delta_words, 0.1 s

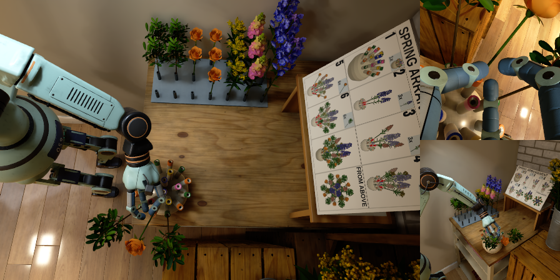R -138 765 50, 9 64 -76, -99 14 0, 15, tips 0 -10 144, 15 10 147, -16 10 147. Base. Camera 955, 4 95 32, 100 -4 0

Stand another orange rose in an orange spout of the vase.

R right 9 up 14 away 31 tipnear 3 ccw 7 tipright 2 open 2t500494502i500499500m501499500 B500500500
